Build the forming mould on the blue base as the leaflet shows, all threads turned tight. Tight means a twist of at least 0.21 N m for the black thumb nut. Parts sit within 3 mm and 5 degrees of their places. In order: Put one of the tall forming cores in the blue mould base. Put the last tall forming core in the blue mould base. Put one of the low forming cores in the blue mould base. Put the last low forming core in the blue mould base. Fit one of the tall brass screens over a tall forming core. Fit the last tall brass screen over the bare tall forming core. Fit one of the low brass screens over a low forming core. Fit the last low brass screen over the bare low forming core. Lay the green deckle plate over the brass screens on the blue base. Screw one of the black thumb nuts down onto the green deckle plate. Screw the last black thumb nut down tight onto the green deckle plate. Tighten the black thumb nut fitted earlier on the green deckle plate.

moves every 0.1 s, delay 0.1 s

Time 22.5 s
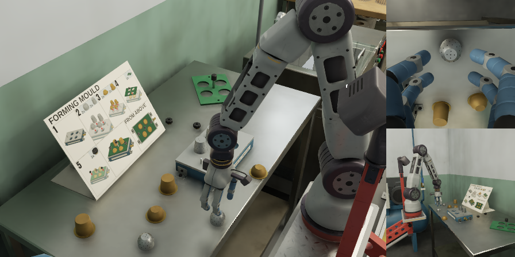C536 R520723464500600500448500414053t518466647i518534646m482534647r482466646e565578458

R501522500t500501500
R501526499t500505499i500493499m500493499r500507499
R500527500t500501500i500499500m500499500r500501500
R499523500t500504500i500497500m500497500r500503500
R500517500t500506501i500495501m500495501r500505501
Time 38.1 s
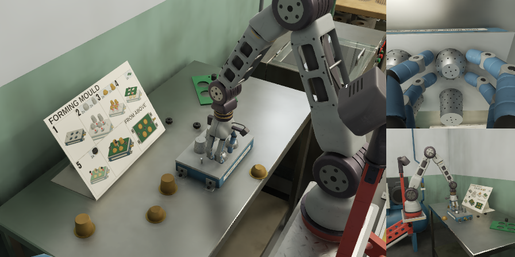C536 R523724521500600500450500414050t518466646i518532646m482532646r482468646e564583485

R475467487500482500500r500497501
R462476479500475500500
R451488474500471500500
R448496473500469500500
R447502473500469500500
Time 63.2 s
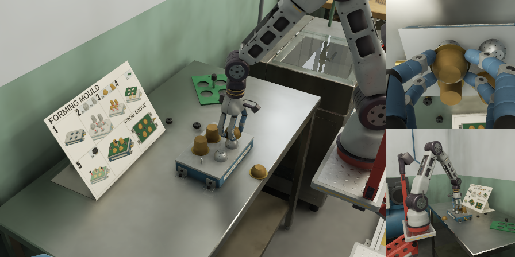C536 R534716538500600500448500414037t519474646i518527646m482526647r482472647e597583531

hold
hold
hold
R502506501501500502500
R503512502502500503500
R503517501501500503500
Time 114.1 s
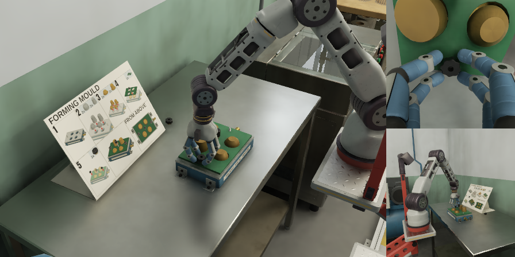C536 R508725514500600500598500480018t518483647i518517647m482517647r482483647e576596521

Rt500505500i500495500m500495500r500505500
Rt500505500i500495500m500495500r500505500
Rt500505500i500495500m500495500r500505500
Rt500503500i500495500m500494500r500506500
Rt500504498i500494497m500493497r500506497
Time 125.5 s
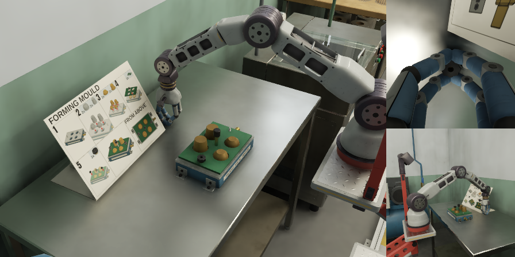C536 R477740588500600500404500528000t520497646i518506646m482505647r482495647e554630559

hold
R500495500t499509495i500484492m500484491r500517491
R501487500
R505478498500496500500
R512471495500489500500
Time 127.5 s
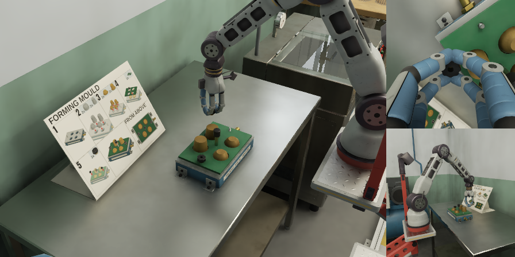C536 R520711561500600500560500420000t520498645i518506646m482505646r482495647e591587541

R530503475500468500500
R524509480500483499500
R514514488
R505514496
R501508499
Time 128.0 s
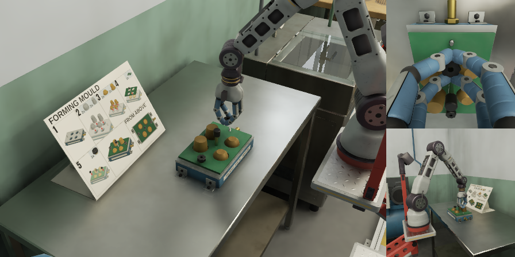C536 R531714552500600500587500451000t520498645i518506646m482505646r482495647e596584537

hold
hold
hold
R501501502
R502503503
R502504504
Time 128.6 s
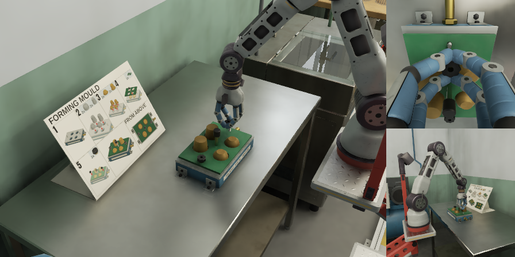C536 R532717553500600500587500450000t520498645i518506646m482505646r482495647e595585538

R502504504
R502503504
R502503504
R502503504
R502504505
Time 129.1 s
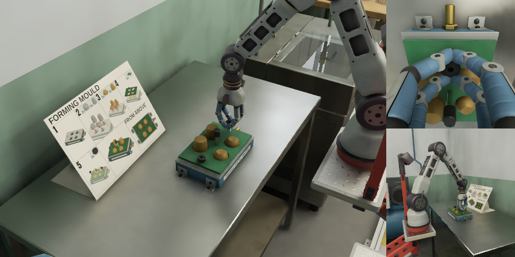C536 R533719555500600500587500450000t520498645i518506646m482505646r482495647e594585539

R502504504
R502504504
R502504503
R502504503
R501505502
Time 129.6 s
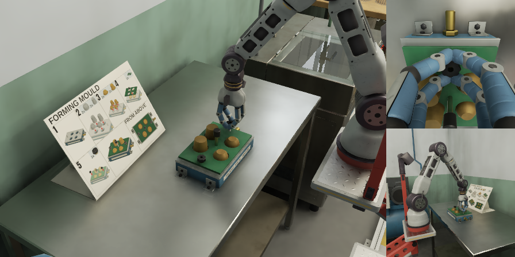C536 R534721556500600500587500450000t520498645i518506646m482505646r482495647e593586540

R500505501
R500506500
R500506500
R500506500
R500505500
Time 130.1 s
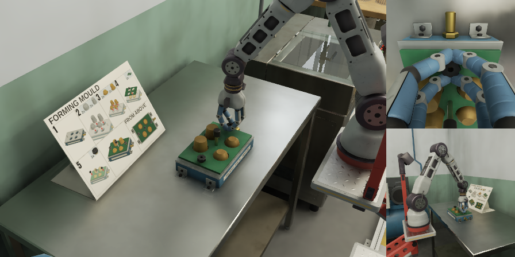C536 R534724557500600500587500450000t520498645i518506646m482504646r482495647e591587541

R500503500
hold
hold
R501502500500524500500t498514492i500476487m500477487r500525486
R501502500500549501500t498517490i500473484m500473484r500528483
R500502500499564501500i500473483m500473483r500529482
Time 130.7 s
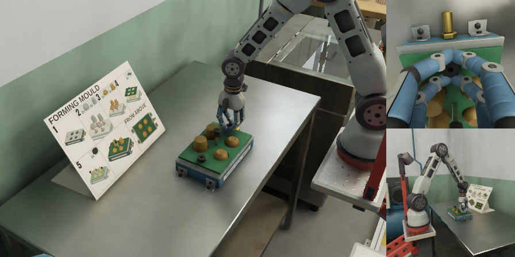C536 R534724557500600500568500427000t520498645i518505646m482504646r482496646e591587541

R500502500499565500500
R500502500499566500500t498517490
R500501500500565500500
R501501500499565500500
R501502500499565500500
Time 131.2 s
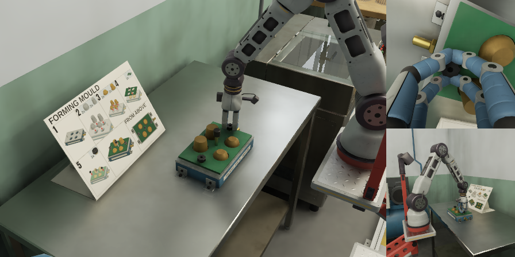C536 R534724557500600500464500407000t521498645i518505646m482502645r482497646e591587541

R501501500499566500500
R500501500500566500500
R500501500500566500500
R500501499500565500500
R500501500500565501500
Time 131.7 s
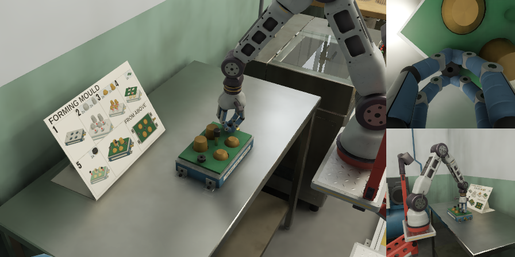C536 R534724557500600500400500492000t521498645i518505646m482502645r482497646e590587541

R500501500500565501500
R500501500499565501500m500475484
R500501500499565500500
R500501499499565500500
R500501499500565500500
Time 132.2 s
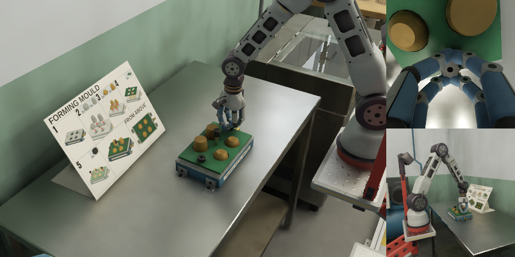C536 R534724557500600500440500580000t521498645i518505646m482502645r482497646e591587541

R500501500500565500500
R500501500500565500500
R500501500500565500500
R500501500500565501500
R500501500500565501500
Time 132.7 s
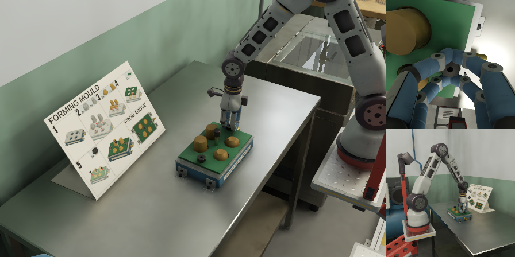C536 R534724557500600500555500584000t521498645i518505646m482502645r482497646e591587541

R500501500499565500500
R500501500499565500500
R500501500499561500500t498517490i500473484r500526483
R500501500500541500500t498510494i500481489m500484490r500518489
R500501500500519500500t498495499i500498497m500501498r500500497
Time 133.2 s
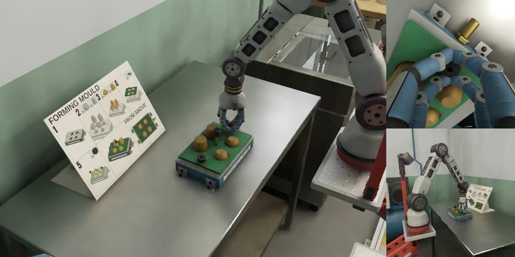C536 R534724557500600500600500498000t521498645i518505646m482502645r482497646e591587541

R500500500500504500500t498485501i500511500m500514501r500487500
R499498500500495500500t498484502i500514502m500516502r500485501
R499496501500473500500t498485502i500515502m500517503r500485502
R500495500500451500500i500510502m500513502r500490502
R500497500501439500500t500499500i500502500m500503500r500498500
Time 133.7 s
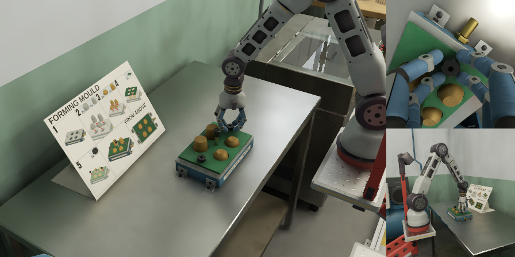C536 R534723557500600500596500528023t518480647i518519647m482520647r482481647e591587541

R500498500501436500500t500502500m500498500r500501500
R500499500501435499500i500497500
R500499500500435499500i500498500
R500500500500435500500r500501500
R500500501500435500500
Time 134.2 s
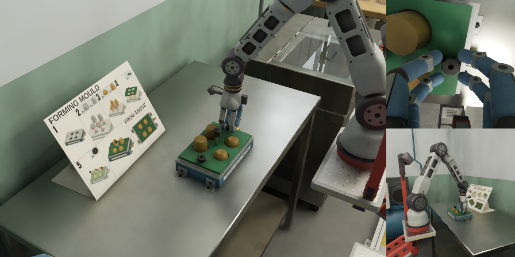C536 R534723557500600500518500598020t518482646i518518647m482518647r482482647e592587540

R500500500500435500500
R500500500500435500500
R500500500501435500500
R500500500501436500500
R500500500501436500500
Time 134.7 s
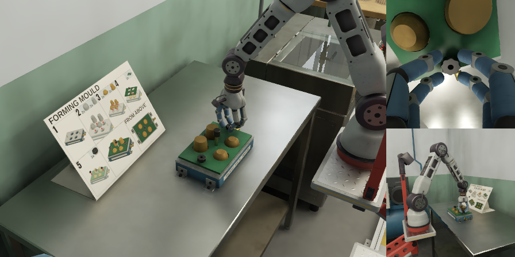C536 R534723557500600500419500559019t518482647i518518647m482518647r482482646e592587540

R500500500500435499500
R500500500500435499500
R500501500500435500500
R500500500500435500500
R500500500501435500500
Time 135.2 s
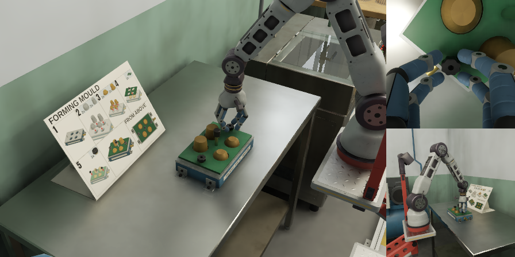C536 R534723557500600500412500453019t518482647i518518647m482518647r482482646e592587541

R500500500501435500500
R500500500501435500500
R500501500500435499500
R500502500500435499500
R500504500501436500500
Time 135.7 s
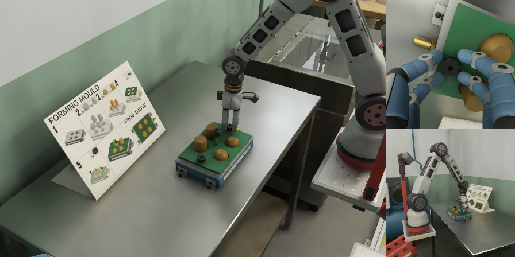C536 R534723557500600500505500400019t518482647i518518647m482518647r482482646e591587541

R500503500501436500500
R500503500501435500500
R500503500500439500500t500502500i500498500m500498500r500501500
R500502500500461500500t500505500i500495500m500495500r500505500
R500501500m500495500
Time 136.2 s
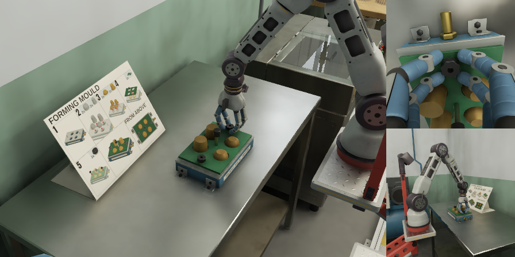C536 R534725557500600500586500449016t518484647i518516647m482516647r482483647e590587541

Rt500505500i500495500m500495500r500505500
Rt500505500i500495500m500494500r500505500
Rt500505500i500495500m500495500r500505500
Rt500505500i500495500m500494500r500505500
Rt500504498i500494497m500494497r500506497
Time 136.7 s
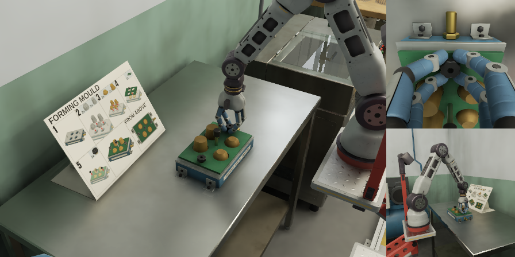C536 R534725557500600500587500451005t518490647i518511647m482511648r482489647e590587541

R500500500500514500500t500511494i500483491m500483491r500516492
R500501500500537500500t500518490i500474485m500473484r500526485
R500500500500556500500t500519489i500473484m500472483r500527484
R500499500499563500500t499515492i500476486m500476486r500524486
R500499500499565501500t499513493i500479488m500479488r500521488
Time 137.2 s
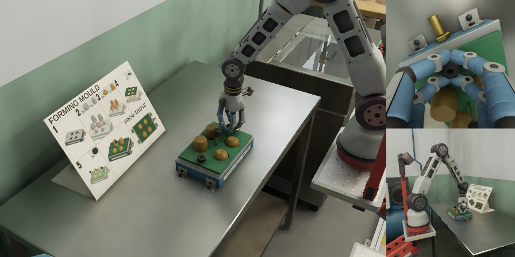C536 R534725557500600500540500408000t520498643i518504644m482505644r482494645e590588541

R500498501500565500500t499512494i500478487m500476486r500525486
R500498501500565500500
R500498501499565500500
R500498500499565501500t499512493i500477486
R500498500500564500500i500476486m500477486r500524486
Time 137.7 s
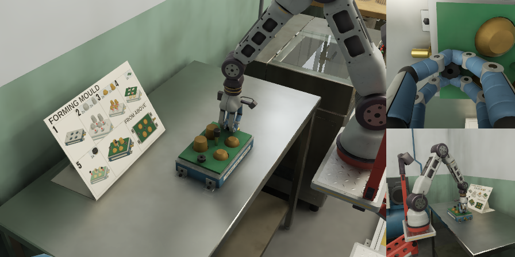C536 R534725557500600500434500424000t520499643i518504644m482503644r482495645e590588541

R501498500500564500500
R501498500499565500500
R501499500499565500500t498512493
R501499500500565500500
R501499500500565500500
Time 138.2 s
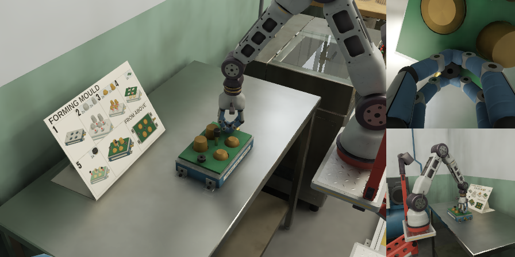C536 R534725557500600500403500525000t520499643i518504645m482502644r482495645e590588541

R501499499500565500500
R501499499499565500500
R501499499500565501500
R500499499500565501500
R500499499500564500500
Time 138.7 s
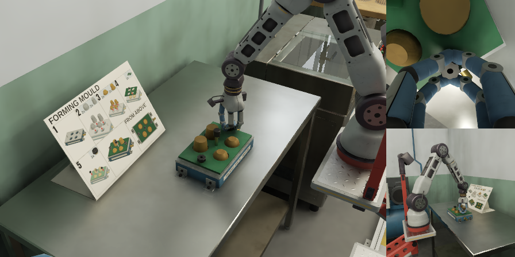C536 R534725557500600500481500598000t520499643i518504645m482502644r482495645e590588541

R500499500499564500500
R500499499499565500500
R500499499500565501500
R500499499500565500500
R500499500500565500500
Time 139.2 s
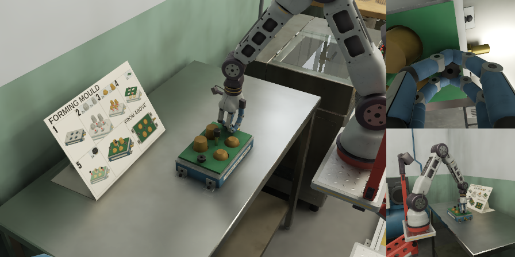C536 R534725557500600500580500560000t520499643i518504645m482502644r482495645e590588541

R499499500499565500500
R499498500500552501500t499510495i500479488m500481489r500521488
R499498500500529500500t499500499i500492495m500494496r500509495
Rt499488502i500507500m500509501r500493500
R499497500500500500500t499484504i500513502m500515503r500488502
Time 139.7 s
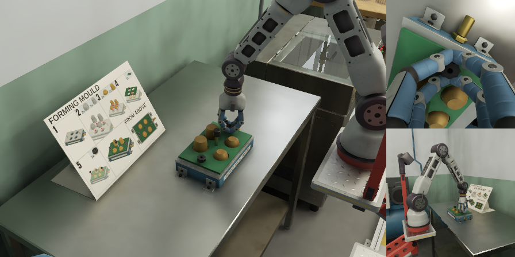C536 R534725557501600500600499494000t520497643i518505645m482504644r482494645e590588541

R500495500500485501500t499483504i500515502m500516503r500486502
R501494500500462500500t499489502i500513502m500515503r500488502
R501495500500443500500t499497500i500506501m500508501r500496501
R500497500501436499500t499501500i500501500m500501500
R500498500501435500500i500498500m500497500r500502500
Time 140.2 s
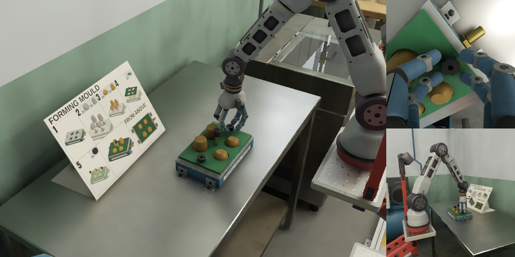C536 R534723557500600500582500557023t518481647i518520647m482521647r482481647e592587541

R499499500500435500500
R500499500500435500500i500498500
R500500500501435500500
R500500500501435500500
R500500500500436499500
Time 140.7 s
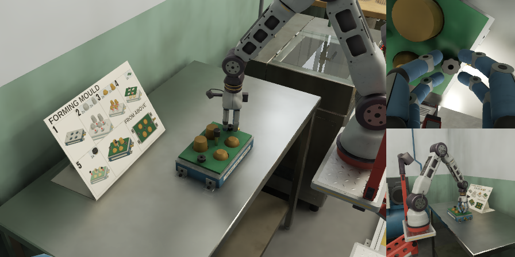C536 R534723557500600500484500599020t518482647i518518647m482518647r482482647e592586540

R500500500500436499500
R500501500500435500500
R500500500501435500500
R500500500501435500500
R500500500500435500500
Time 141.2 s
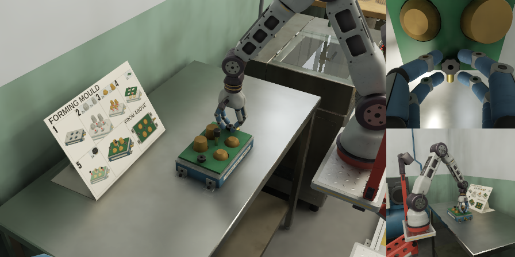C536 R534723557500600500404500529020t518482647i518518647m482518647r482482647e592587540

R500500500500435499500
R500500500501435500500
R500500500501435500500
R500500500500435500500
R500500500500436499500
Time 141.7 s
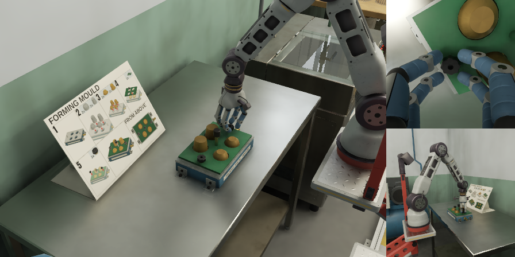C536 R534723557500600500433500426020t518482647i518518647m482518647r482482647e592587540

R500501500501436500500
R500502500501435500500
R500503500501435500500
R500503500500435499500
R500504500500435499500
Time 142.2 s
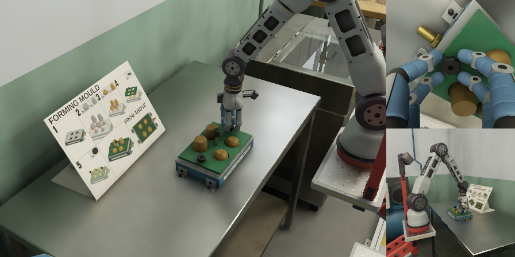C536 R534724557500600500537500407020t518482647i518518647m482518647r482482647e591587541

R500503500501435500500
R500502500501449500500t500504500i500496500m500495500r500504500
R500501500500474500500t500506500i500494500m500494500r500506500
R500501500t500506500m500494500
Rt500506500i500494500m500494500r500506500
